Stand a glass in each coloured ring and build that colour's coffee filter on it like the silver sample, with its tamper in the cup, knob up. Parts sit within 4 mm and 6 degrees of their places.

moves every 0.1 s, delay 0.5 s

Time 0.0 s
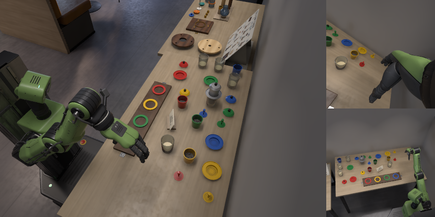C550 R472656342500600500592500462096t515488623i521606624m504606625r487607622e405665357

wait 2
Ri501500500r500489501
Ri502500500m501500500r500458494
Rm502500500r502437467
Rm502500500r503451448
Ri501500500r502480459
Rr501497481
Rr500499493
Rr500500495
R500499500r500501496
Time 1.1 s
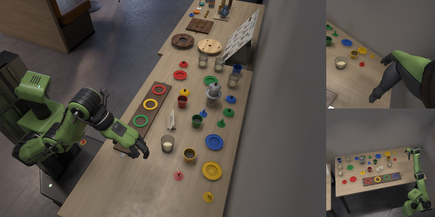C550 R472656342500600500592500462096t515488623i523605624m505606625r489549601e405665357

R500497500e500497500
R500493500e501494500
R500490500e501490500
R500486500e500487500
R500483500e501484500
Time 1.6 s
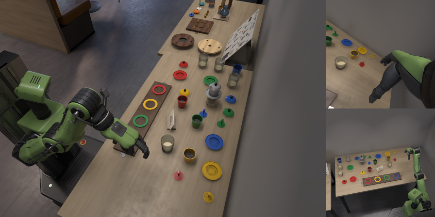C550 R472656342500600500592500462096t515488623i524605624m506606625r490540567e405665357

R500480500e500481500
R501478500e497475502
R500475500e493470503
R500472501e489466505
R500473501e491468504
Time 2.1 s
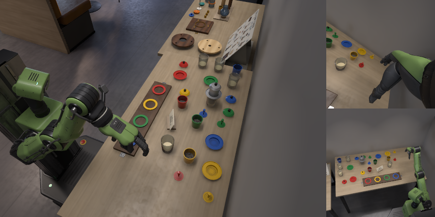C550 R472651342500600500592500462096t515488623i524605624m506606625r490540566e405661357

R501474500e496473502
R501478500e501479499
R501477500e500478500
R501477500e500478500
R500477500e501479500
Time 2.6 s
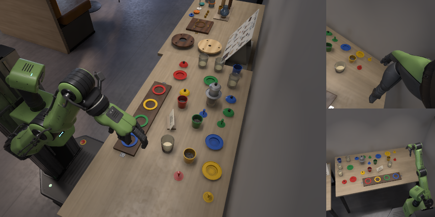C550 R472638342500600499592500461096t515488623i524605624m506606625r490540566e402646358

R501476500e498476501
R501475500e497475501
R500477500e501479499
R500478500e502480499
R501477499e500478500
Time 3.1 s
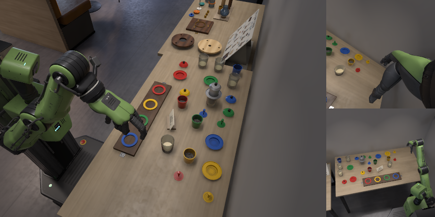C550 R472626342500600499592499461096t515488623i524605624m506606625r490540566e402633359

R500476500e498476501
R500475501e498476501
R501475500e498476501
R501478500e501479500
R501477500e501479500
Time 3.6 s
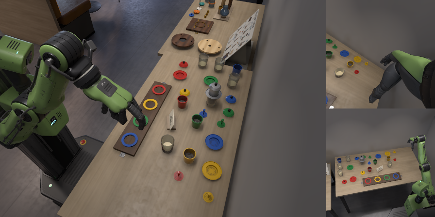C550 R472613342500600499592500461096t515488623i524605624m506606625r490540566e402621359

R501477500e499477500
R500476500e499477501
R500476500e499477500
R500477500e500478500
R500477500e501479500
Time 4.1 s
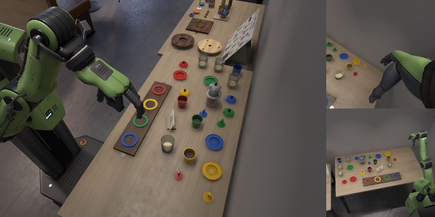C550 R472601342500600499592500461096t515488623i524605624m506606625r490540566e402608359

R501476500e499477500
R501477500e499477500
R500476500e500478500
R500477500e500478500
R501476500e498476501
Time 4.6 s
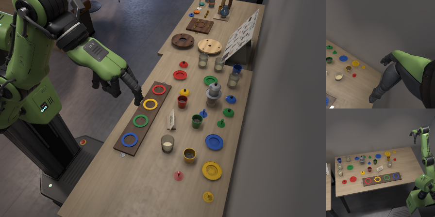C550 R472588342500600499592500461096t515488623i524605624m506606625r490540566e402595359

R501476500e498476501
R500476501e500478500
R500477500e501479500
R501478500e501479499
R501479500e504482498
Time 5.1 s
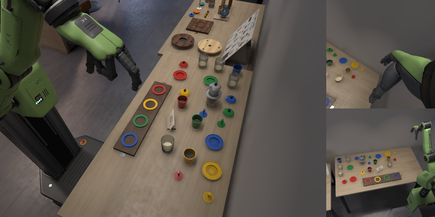C550 R472576342500600499592500461096t515488623i524605624m506606625r490540566e402583359

R500481500e510489496
R500485500e509492496
R500489500e504492498
R500492500e501492500
R499495500e500495500
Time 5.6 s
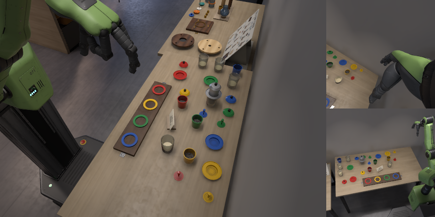C550 R472563342500600499592500461096t515488623i524605624m506606625r490540566e402571358

Re500498500
R500499500
hold
hold
hold
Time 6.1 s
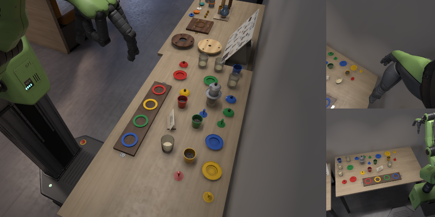C550 R473557342500600500592500462096t515488623i524605624m506606625r490540566e405565357

R500497501e502499499
R500492500e502493499
R500485500e501485500
R500478500e495474502
R500472501e488464505
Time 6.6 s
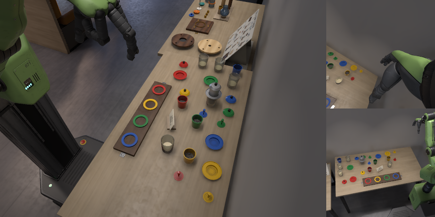C550 R472556342500600500592500462096t515488623i524605624m506606625r490540566e405565357

R500471501e489465505
R500473501e495472502
R501477499e501479500
R502478499e502480499
R501477499e499478500
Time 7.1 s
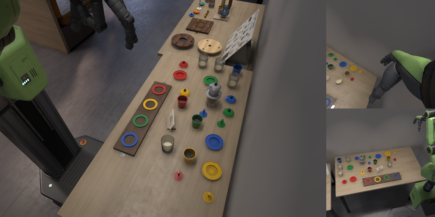C550 R473549342500600500592500461096t515488623i524605624m506606625r490540566e404558358

R500477500e499477500
R499477501e500478500
R500480501e506485497
R501486500e512495495
Re508500496
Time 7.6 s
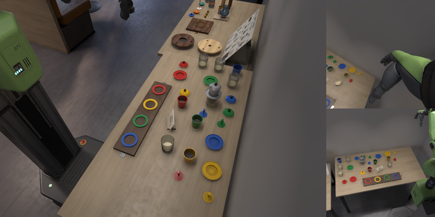C550 R473536342500600499592499461096t515488623i524605624m506606625r490540566e402543358

hold
R499500500
hold
hold
R504506498500500501500t500503501i500494501m500497500
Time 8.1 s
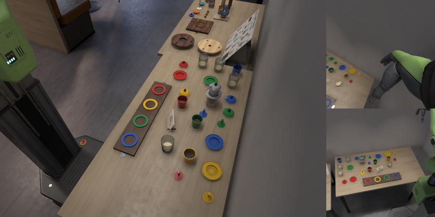C550 R472526342500600500592500462096t515488623i524605624m506606625r490540566e405534357

R509515495501499502500t500511501i500486501m500488500
R515528490501498504500t500512501i500493500m500488500
R519540486501497506500t500505500i500496500m500495500
R520546485502497506500t500504500i500498500m500496500
R519547485502498505500t500510501i500493501m500495500r500500499
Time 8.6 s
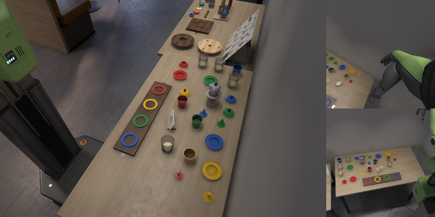C550 R472526342500600500592500462096t515488623i524605624m506606625r490540566e405534357

R517547486502498504500t500503500i500498500m500497500r500500501
R515546487501498504500t500512500i500494500m500495500r500500499
R514547488501498503500t500497500i500502500m500501500r500500501
R513548488501499502500
R511549488501500501500
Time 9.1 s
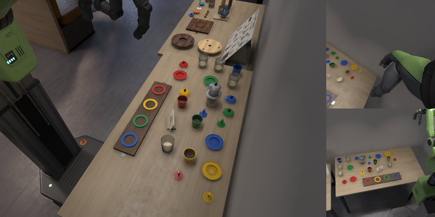C550 R481545336491600502593509465078t515500624i524593625m506594625r490540566e412545353

R509549488
R506550489501501500500t500499499
R504550490
R503550491500501499500
R502550491500501498500
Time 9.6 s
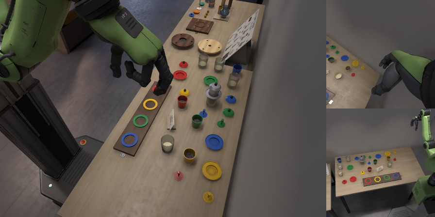C550 R489571329486599504594515468073t515503625i524591626m506592625r490540566e421566347

R500550491500501498500
R499550492500502498500
R498550492500502498500
R497551493499502498500
R496551493499502498500
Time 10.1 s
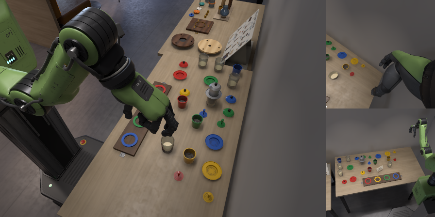C550 R491598324487599506593514467075t515502624i524592626m506592625r490540567e424592344

R495551494499502498500
R495550494499502498500
R494550494499502498500
R493551494498502498500
R493551494498502498500
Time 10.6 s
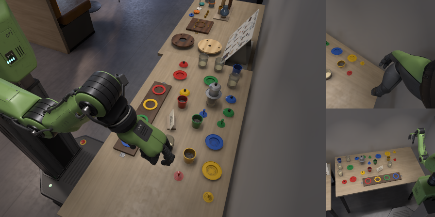C550 R491625320491599505593510464075t515502624i524592626m506592625r490540567e419617343

R493550494499502498500
R493550495499502498500
R492550495499502498500
R490550495499502498500
R489550495499502498500
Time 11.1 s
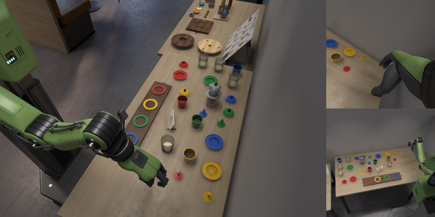C550 R488653316495600503592506461075t515502624i524592626m506592625r490540567e409637345

R489548496499501499500
R491536498499501499500
R494523499
R497510499
R499503500
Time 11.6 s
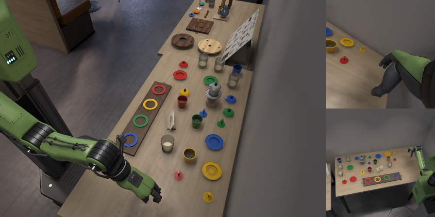C550 R483680313499600501590502457075t515502624i524592626m506592625r490540567e398651347

hold
hold
B499500504
B497500514
B494500530
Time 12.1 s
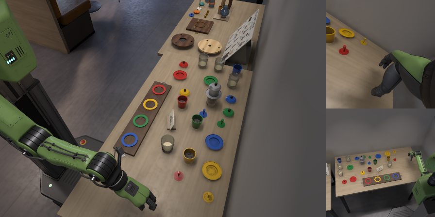C550 R480694312500600500590500456075t515502624i524592626m506592625r490540567e391658348

B492500546
R500499502 B489499558
B488499566
R500500501 B487499570
B487499570
B487499568
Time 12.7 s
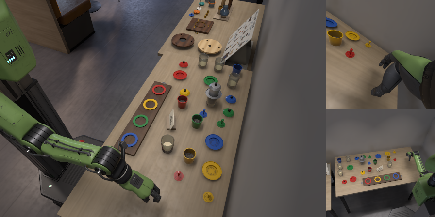C550 R484694321500600500592500461075t515502624i524592626m506592625r490540567e392658351

B488499561
B490499550
B493500536
R500500499 B496500521
hold
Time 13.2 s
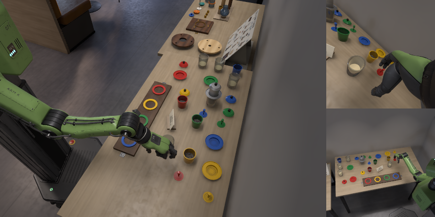C550 R498694362500600500599500485075t515502624i524592626m506592625r490540567e401658367

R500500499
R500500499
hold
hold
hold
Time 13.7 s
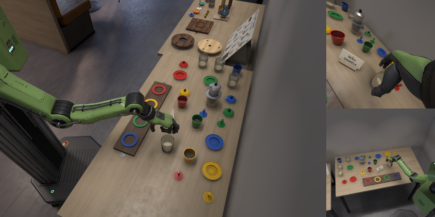C550 R500694386500600500600500500075t515502624i524592626m506592625r490540567e404658378

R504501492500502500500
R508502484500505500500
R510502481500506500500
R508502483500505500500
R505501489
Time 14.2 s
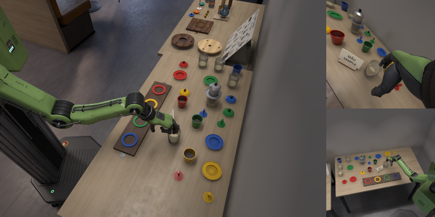C550 R500694385500600500600500499075t515502624i524592626m506592625r490540567e404658378

hold
hold
hold
R504500506500498500500
R509499514500496500500
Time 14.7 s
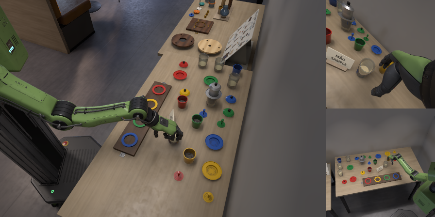C550 R504695377500600500600500492075t515502624i524592626m506592625r490540567e407655375

R514499522500494500500
R517499525500493500500
R515499523500494500500
R510499516500496499500
R505500508500498499500
hold
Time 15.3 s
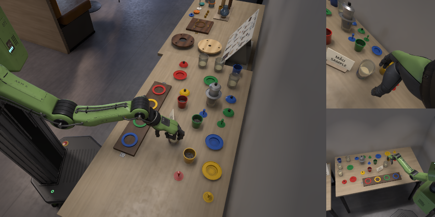C550 R506695380500600500600500494075t515502624i524592626m506592625r490540567e409653376

R500500501500500500500
hold
R500501500
R500508499
R500516499
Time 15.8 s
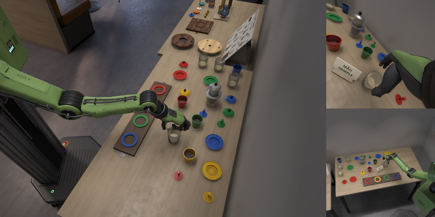C550 R512695389500600500600500503075t515502624i524592626m506592625r490540567e415647381

R499522499
R500522500t500506500i500498499m500496500
R500516500t500513500i500490499m500488500
R500509500t500513500i500489500m500488500
R500505500t500505500m500493500
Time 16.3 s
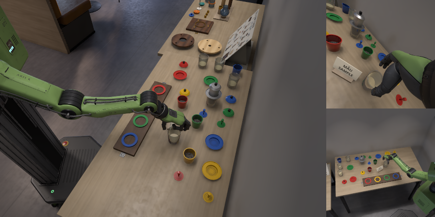C550 R513696389500600500600500504075t515502624i524592626m506592625r490540567e415647381

Rt500503500i500499500m500500499r500500499
Rt500509500i500499500m500498499r500500497
Rt501513499i499497500m500496499
Ri499496500r500500497
Rt501513498i499492499m500492499r500500497
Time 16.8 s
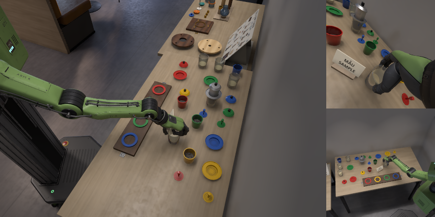C550 R512706389500600500600500504056t515512624i524583625m506582625r490540567e416646381

Rr500500497
Rr500500497
Rt500514499r500500497
hold
Rr500501497
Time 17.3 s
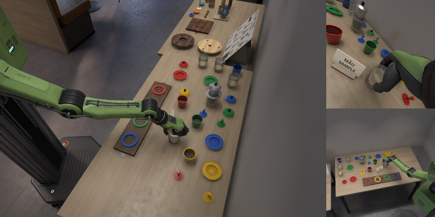C550 R512706389500600500600500504054t515514624i523583625m506583625r490540563e416646381

hold
R500499500
R500492500t501514498r500501499
R500482500
R500469500
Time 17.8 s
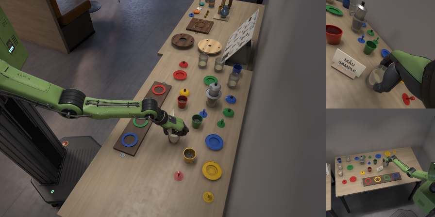C550 R512706389500600500600500504053t515513624i523581625m506582625r490540559e416646381

R499461501
R496462501
R492469500
R484482499
R477493499
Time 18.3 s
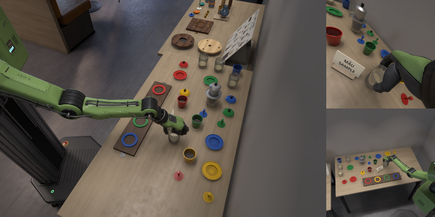C550 R512703389500600500600500504053t515513624i523581625m506582625r490542556e416646381

R466503499
R457507499
R451510499
R450510499
R449511499
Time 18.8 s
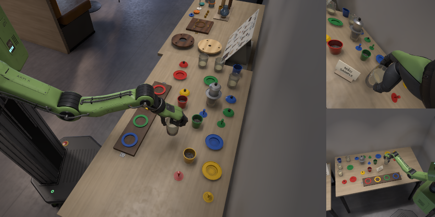C550 R509686389500600500600500503053t515513624i523581625m506582625r490542556e412650381

R449512499
R453511499
R459509499
R469507499
R479505499
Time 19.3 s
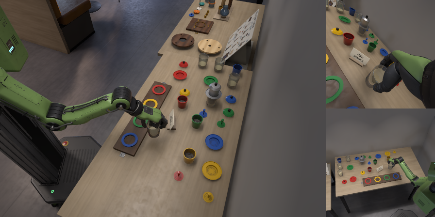C550 R486690388500600500600500503053t515513624i523581625m506582625r490542556e393665379

R490502500
hold
hold
hold
hold
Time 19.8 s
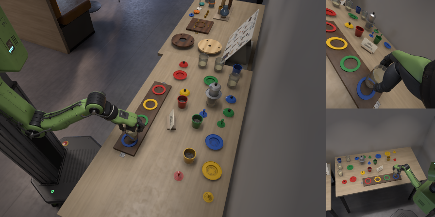C550 R463695387500600500600500503053t515513624i523581625m506582625r490542556e371674378

R499507500
R498514500
R497516500
R499511500
R500506500
